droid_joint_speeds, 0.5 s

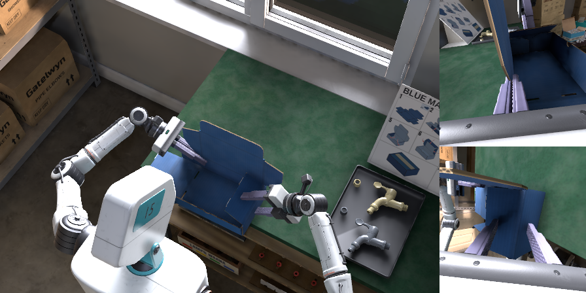R joints 79 59 -72 105 123 -68 39, 444 -115 824, -2 74 -67, 1 -67 -74, 64. L joints 49 44 -41 82 123 -73 -70, 519 108 796, 2 -94 -34, -100 -2 0, 2. Torso joints 150. Base. Camera -314 -509 2549, 44 29 -85, 50 -86 -3

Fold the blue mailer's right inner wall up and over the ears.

[0.35, -0.35, -0.18, -0.01, -0.42, -0.37, 0.52, 0.55, 0.00, 0.00, 0.00, 0.00, 0.00, 0.00, 0.00, 1.00, 0.003, 0.000, 0.000, 0.000]
